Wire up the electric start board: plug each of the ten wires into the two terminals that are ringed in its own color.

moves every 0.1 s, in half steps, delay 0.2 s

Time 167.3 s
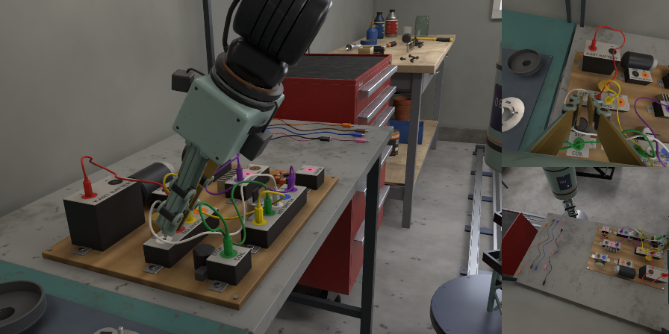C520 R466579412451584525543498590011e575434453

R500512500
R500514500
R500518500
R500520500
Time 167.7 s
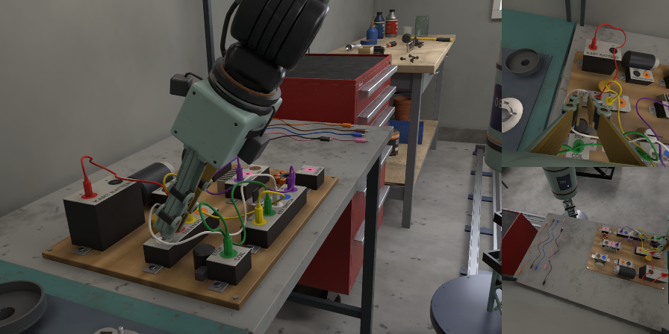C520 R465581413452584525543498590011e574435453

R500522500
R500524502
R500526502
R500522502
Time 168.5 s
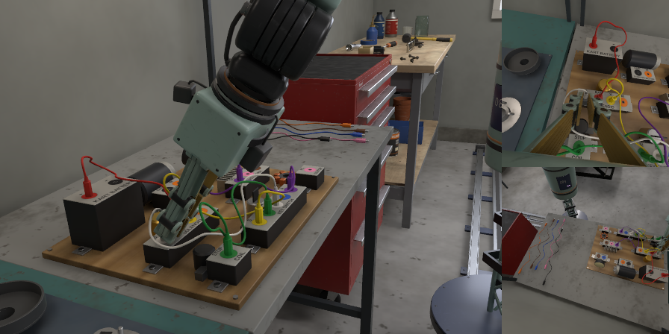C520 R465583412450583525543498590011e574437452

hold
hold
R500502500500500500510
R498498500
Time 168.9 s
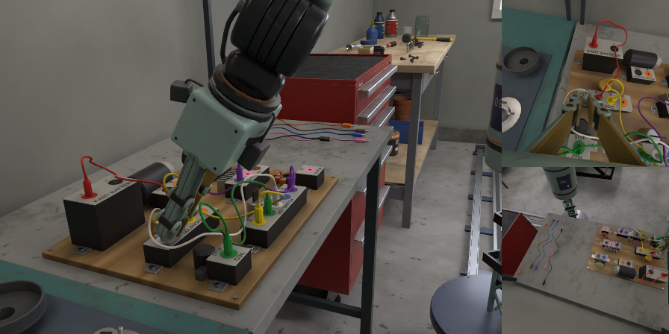C520 R465582412452584525543498590011e574437452

hold
hold
hold
hold
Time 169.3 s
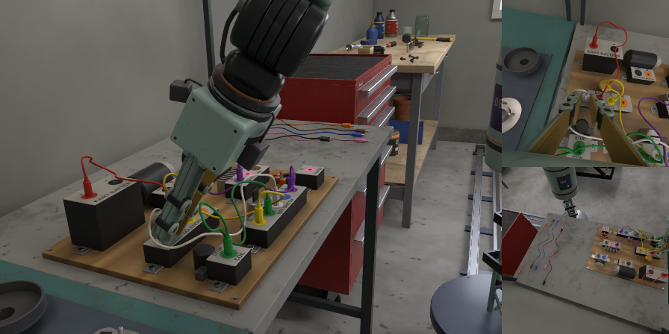C520 R465582412451584525543498590021e574437452

hold
R506490497
R513476493
R526452487
R534434483
R546408483502502496500
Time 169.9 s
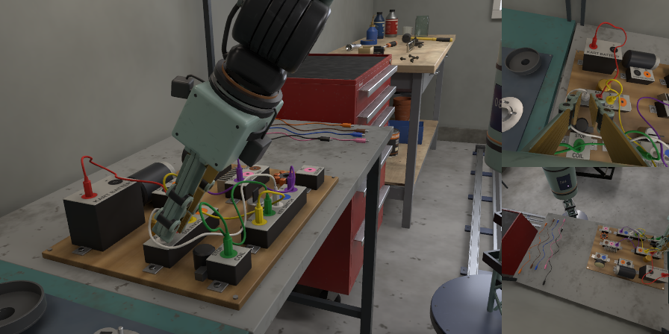C520 R466580412451584525543498590021e575435452

R555396490507504491500
R558402522514508483500
R556424560516512478500
R546460599517514472500
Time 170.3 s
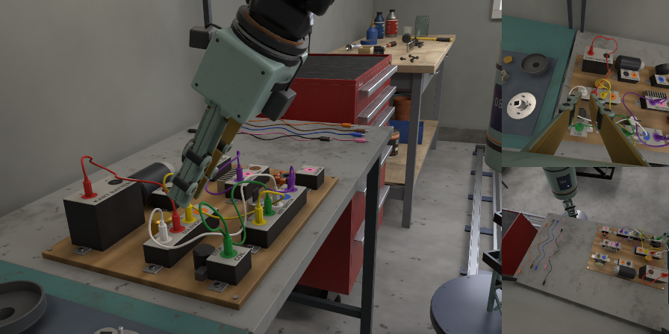C520 R475563409453584526543496590021e583421453

R541486623518514468500
R538506631516512463500
R538510633514512461500
R538510633512514459500
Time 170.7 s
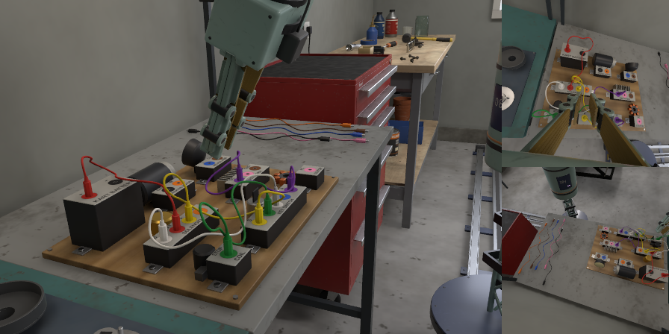C520 R486552426469587538547480586021e583411460

R536512633509514457500
R536514633505514456500
R536514635501512454500
R536518633497512453500
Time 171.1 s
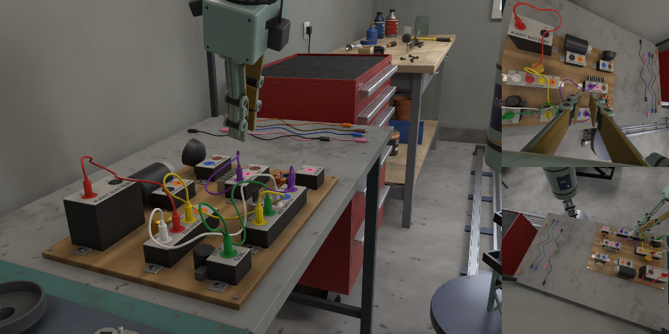C520 R494554453495589545546462581021e575409472

R534520630493512455500
R536522631489512457500
R536524631485512456500
R536528633480512458500
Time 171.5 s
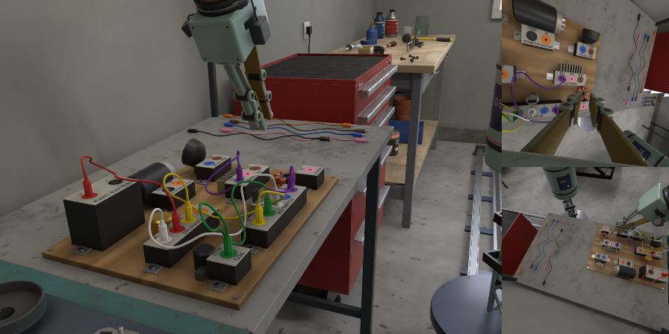C520 R501558480524588542538452579021e563411489

R534530630478512461500
R537530629476512465500
R535530626471512467500
R537530629469512469500
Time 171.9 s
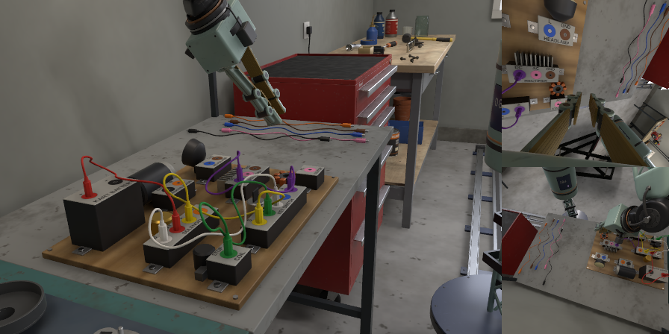C520 R509563507551582527531454583021e550416511

R537530629469512473500
R539530625468512479500
R537532623468512481500
R537532625467512484500
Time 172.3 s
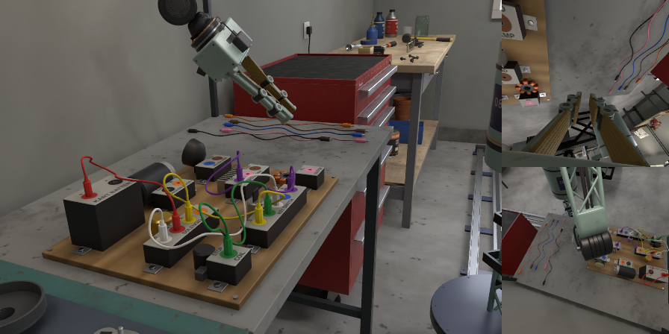C520 R516569533568573505529467590021e541423538

R539536623467510486500
R540536615471510491500
R539538603475510493500
R534534578481506494500
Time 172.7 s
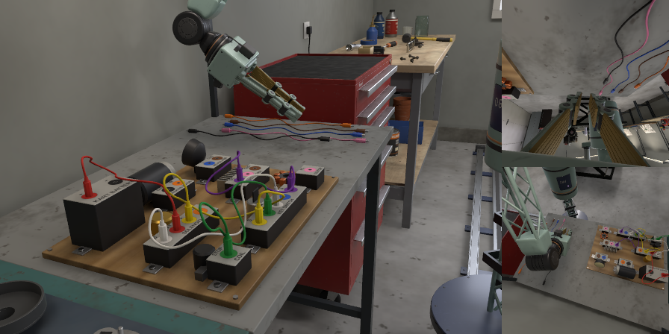C520 R524576559576563481534486593021e536433568

R529532553486504497500
R520528522
R515520506498498500500
R506512497
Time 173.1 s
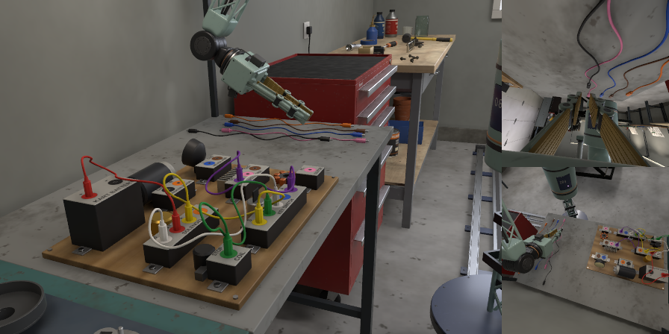C520 R531583576576555466540500591021e536442589

R502506498502498500500
hold
hold
hold
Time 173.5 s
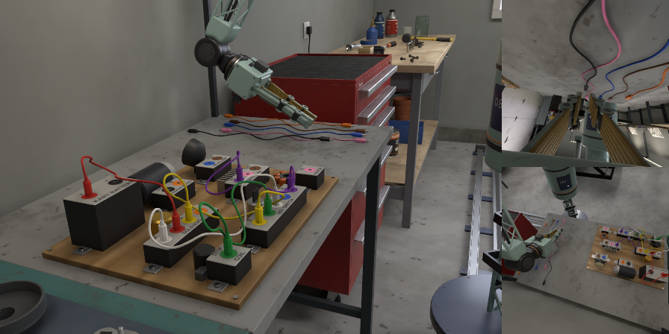C520 R533586577577554466540501592021e536444590

hold
hold
R506504497
R515510494
R526520487
